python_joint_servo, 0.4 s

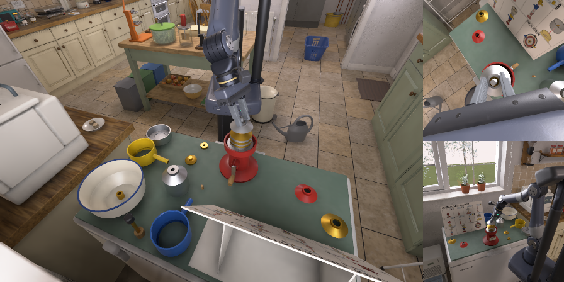R joints 0 18 100 28 50 109, 484 77 255, 25 35 -90, 82 -57 0, 29. Torso joints 580. Base. Camera 991 58 645, -71 -12 -69, -12 99 -5
arm.servo_j([0.007, 0.315, 1.744, 0.484, 0.872, 1.896])
arm.gripper.move(0.029)
torso.move(0.580)
base.move(0.000, 0.000, 0.000)

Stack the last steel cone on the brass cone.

arm.servo_j([0.007, 0.354, 1.775, 0.514, 0.811, 1.851])
arm.gripper.move(0.000)
